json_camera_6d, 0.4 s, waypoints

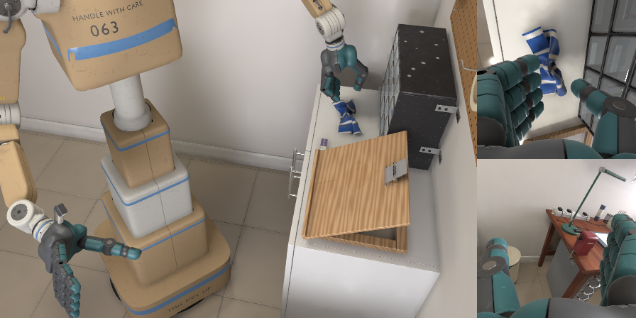R -317 267 1070, 82 46 -34, -53 37 -76, 156, tips 0 -96 181, 43 93 184, 14 93 184, -14 93 184, -43 93 184. L 379 -255 1614, 35 64 69, 92 -11 -37, 47, tips 0 37 181, 43 -35 184, 14 -35 184, -14 -35 184, -43 -35 184. Camera 1920, -1 -70 -71
{"right": {"position": [-0.317, 0.267, 1.070], "rotation": [0.222, -0.808, -0.545, -0.527, 0.371, -0.764], "gripper": 0.156, "thumb": [0.000, -0.096, 0.181], "index": [0.043, 0.093, 0.184], "middle": [0.014, 0.093, 0.184], "ring": [-0.014, 0.093, 0.184], "little": [-0.043, 0.093, 0.184]}, "left": {"position": [0.379, -0.255, 1.614], "rotation": [0.156, -0.763, 0.627, 0.924, -0.112, -0.366], "gripper": 0.047, "thumb": [0.000, 0.037, 0.181], "index": [0.043, -0.035, 0.184], "middle": [0.014, -0.035, 0.184], "ring": [-0.014, -0.035, 0.184], "little": [-0.043, -0.035, 0.184]}}

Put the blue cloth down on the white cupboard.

{"right": {"position": [-0.317, 0.267, 1.071], "rotation": [0.221, -0.808, -0.546, -0.528, 0.372, -0.764], "gripper": 0.156, "thumb": [0.000, -0.096, 0.181], "index": [0.043, 0.093, 0.184], "middle": [0.014, 0.093, 0.184], "ring": [-0.014, 0.093, 0.184], "little": [-0.043, 0.093, 0.184]}, "left": {"position": [0.341, -0.283, 1.591], "rotation": [0.154, -0.763, 0.628, 0.921, -0.120, -0.371], "gripper": 0.101, "thumb": [0.000, 0.067, 0.181], "index": [0.043, -0.065, 0.184], "middle": [0.014, -0.065, 0.184], "ring": [-0.014, -0.065, 0.184], "little": [-0.043, -0.065, 0.184]}}
